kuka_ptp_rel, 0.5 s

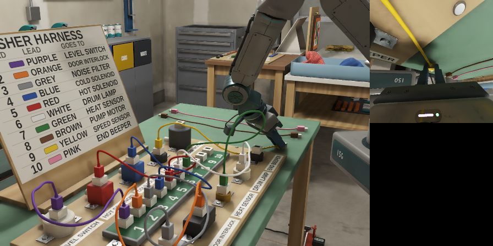R joints -16 44 -41 125 3 51 136, 309 -165 20, -61 -19 -77, 31 -95 -1, 15. Torso joints 524. Base. Camera 672 871 417, -9 -95 -30, -100 9 0

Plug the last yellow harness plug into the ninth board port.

PTP_REL {A1 -1.50, A2 -6.93, A3 -3.12, A4 0.15, A5 -1.48, A6 3.67, A7 -0.84}
GRIP(0.0)
